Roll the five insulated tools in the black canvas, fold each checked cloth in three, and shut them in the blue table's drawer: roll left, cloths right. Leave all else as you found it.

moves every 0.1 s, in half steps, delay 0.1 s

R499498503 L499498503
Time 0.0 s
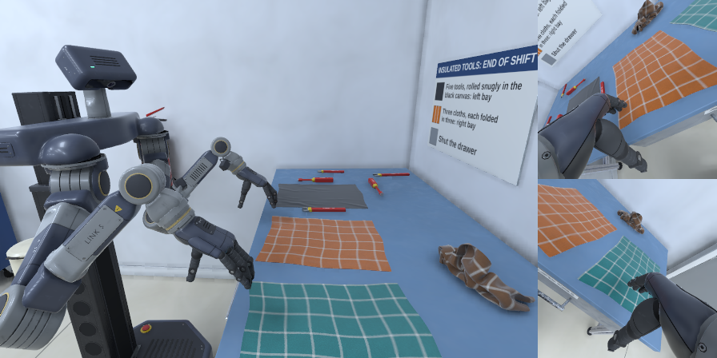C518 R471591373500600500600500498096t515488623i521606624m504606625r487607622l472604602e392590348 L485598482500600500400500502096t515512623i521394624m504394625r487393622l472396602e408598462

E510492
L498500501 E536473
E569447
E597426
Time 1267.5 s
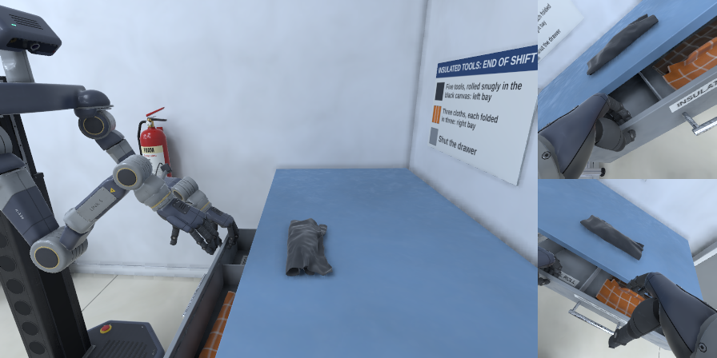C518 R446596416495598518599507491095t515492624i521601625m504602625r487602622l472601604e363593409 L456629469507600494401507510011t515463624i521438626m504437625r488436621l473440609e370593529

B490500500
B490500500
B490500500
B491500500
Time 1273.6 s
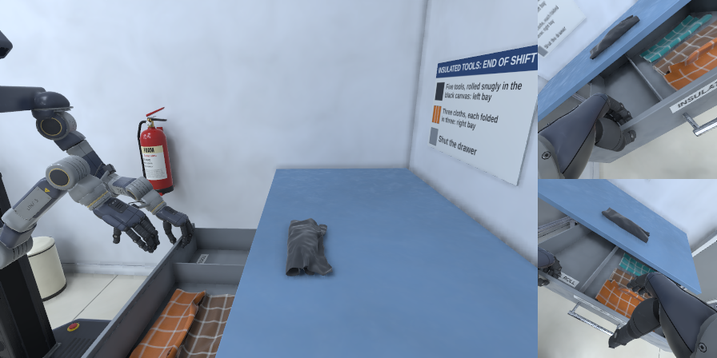C518 R406596421495598518599507491095t515492624i521601625m504602625r487602622l472601604e323593413 L415629473506600494401507510011t515464624i522439626m504438625r488437621l473441609e330593533

L488498501
L480498502
L472498503
L464498503
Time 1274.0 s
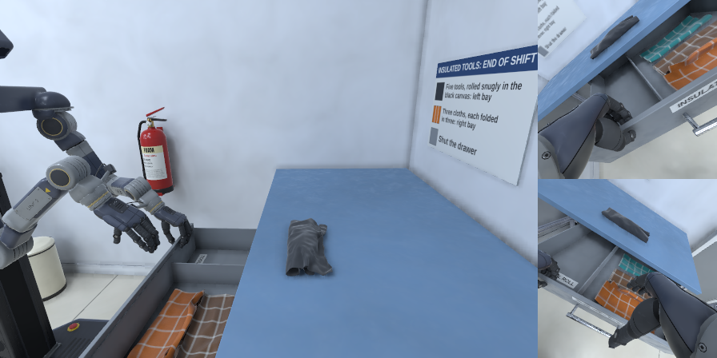C518 R407596421494598518599507491095t515492624i521601625m504602625r487602622l472601604e323593413 L413629473507600494401507510011t515464624i522438626m504437625r488437621l473441609e328594533

L460498504i499513495r500501500l501502499
L460498504
L462498504
L462498504
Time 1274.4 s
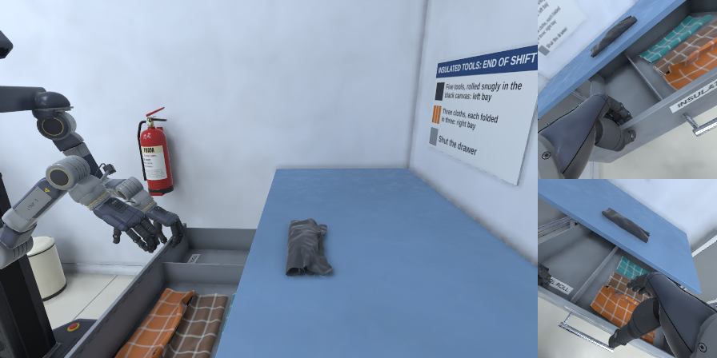C518 R406596421495598518599507491095t515492624i521601625m504602625r487602622l472601604e323593413 L406629474507600494401507510011t515464624i522438626m504437625r488436621l473441609e320597532

L460498504
L460498504
L462498504
L466498503
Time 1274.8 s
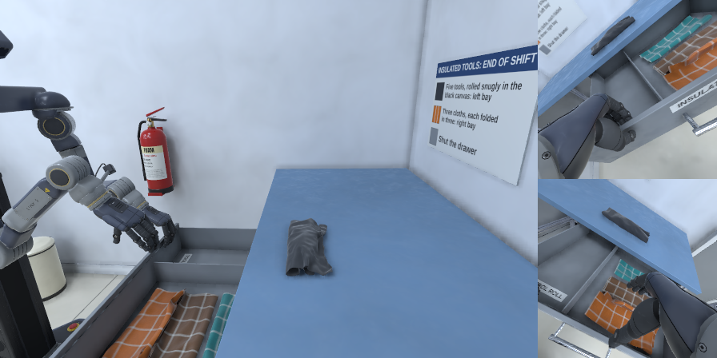C518 R406596421495598518599507491095t515492624i521601625m504602625r487602622l472601604e323593413 L398629475507600494401507510011t515464624i522438626m504437625r488436621l473441609e310599530

L470498503
L478498502
L484498501
hold
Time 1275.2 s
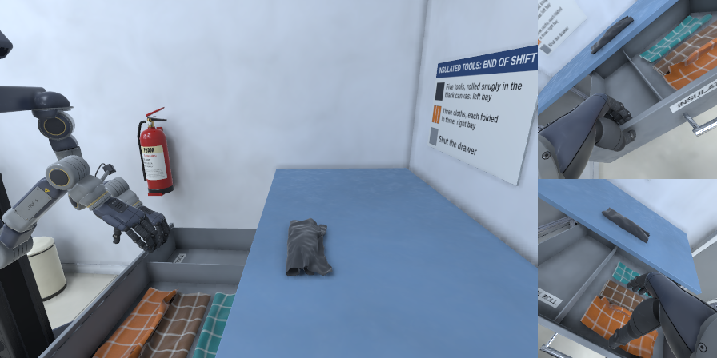C518 R406596421495598518599507491095t515492624i521601625m504602625r487602622l472601604e323593413 L393629476507600494401507510011t515464624i522438625m504437625r488436621l473441609e302601527

hold
Ll501501500
hold
L496498500
L492498501
L486498501
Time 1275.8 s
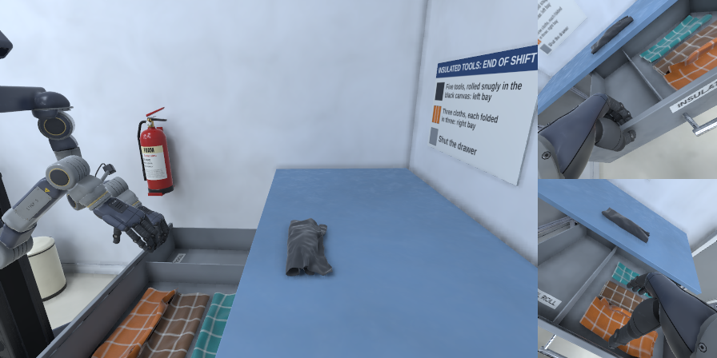C518 R406596421495598518599507491095t515492624i521601625m504602625r487602622l472601604e323593413 L392629476506600494401507510011t515464624i522438625m504437625r488436621l473440609e301601526

L482498502
L482498502
hold
L494498499
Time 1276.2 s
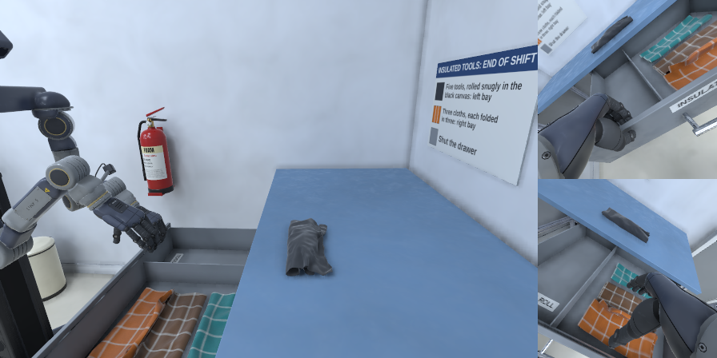C518 R406596421495598518599507491095t515492624i521601625m504602625r487602622l472601604e323593413 L390629476506600494401507510011t515464624i522438625m504437625r488436621l473440609e297601524

hold
hold
Ll499501500
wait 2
Ll501502499
Lt501487496i499510497m501503499
L498498500t500496499i500503499m500501500r500501500l500501500
Lt500501500i500499500m500499500r500499500l500499500
Lt500502500i500498500m500498500r500497500l500497500
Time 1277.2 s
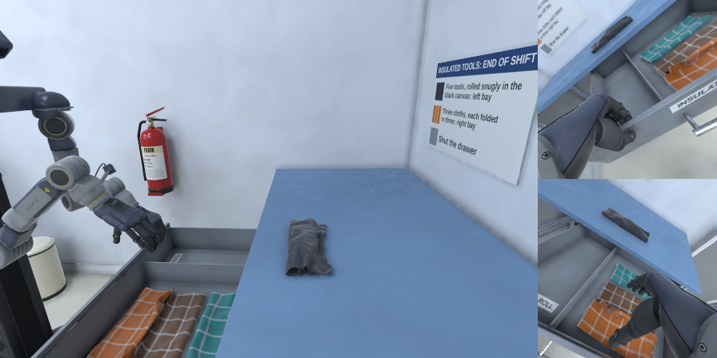C518 R406596421495598518599507491095t515492624i521601625m504602625r487602622l472601604e323593413 L389629476506600494401507510013t515465625i521438626m504437625r488436621l472440609e297601523

Li500498500m500498500
Lr500499500
L500500500t500503500i500497500m500497500r500499500l500497500
Lt500505500i500499500m500499500r500501500l500494500
hold
